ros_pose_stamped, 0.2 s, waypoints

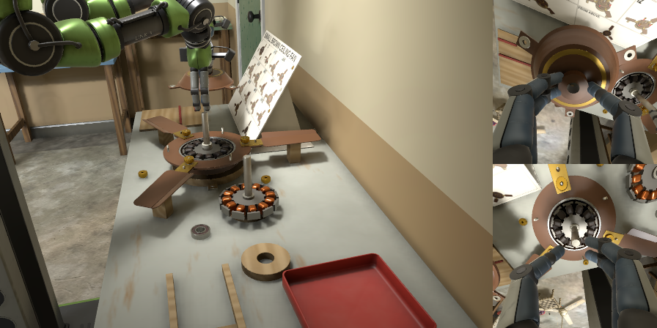R 431 29 187, -1 -3 -100, -24 -97 3, 30, tips 0 -24 146, 12 23 146, -12 22 146. L 471 251 217, -1 4 -100, 20 -98 -4, 33, tips 0 25 145, 12 -24 147, -12 -25 146. Base. Camera 312 -995 526, 19 87 -45, 97 -23 -4
right_pose: {position: {x: 0.4308, y: 0.0291, z: 0.1865}, orientation: {x: 0.993, y: -0.121, z: -0.003, w: 0.013}}
right_gripper: {position: 0.0297}
right_thumb: {thumb_x: 0.0000, thumb_y: -0.0241, thumb_z: 0.1456}
right_index: {index_x: 0.0115, index_y: 0.0230, index_z: 0.1464}
right_middle: {middle_x: -0.0115, middle_y: 0.0225, middle_z: 0.1464}
left_pose: {position: {x: 0.4710, y: 0.2506, z: 0.2172}, orientation: {x: -0.995, y: -0.099, z: 0.001, w: 0.020}}
left_gripper: {position: 0.0328}
left_thumb: {thumb_x: 0.0000, thumb_y: 0.0254, thumb_z: 0.1449}
left_index: {index_x: 0.0115, index_y: -0.0241, index_z: 0.1465}
left_middle: {middle_x: -0.0115, middle_y: -0.0249, middle_z: 0.1460}
base: {forward: 0.0000, left: 0.0000, turn_left: 0.000}

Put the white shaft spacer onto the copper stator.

right_pose: {position: {x: 0.4316, y: 0.0282, z: 0.1621}, orientation: {x: 0.993, y: -0.121, z: -0.003, w: 0.013}}
right_gripper: {position: 0.0302}
right_thumb: {thumb_x: 0.0000, thumb_y: -0.0244, thumb_z: 0.1458}
right_index: {index_x: 0.0115, index_y: 0.0233, index_z: 0.1465}
right_middle: {middle_x: -0.0115, middle_y: 0.0228, middle_z: 0.1465}
left_pose: {position: {x: 0.4709, y: 0.2502, z: 0.2182}, orientation: {x: -0.996, y: -0.092, z: 0.000, w: 0.019}}
left_gripper: {position: 0.0187}
left_thumb: {thumb_x: 0.0000, thumb_y: -0.0033, thumb_z: 0.1335}
left_index: {index_x: 0.0115, index_y: 0.0018, index_z: 0.1367}
left_middle: {middle_x: -0.0115, middle_y: 0.0014, middle_z: 0.1346}
base: {forward: 0.0002, left: 0.0004, turn_left: 0.000}
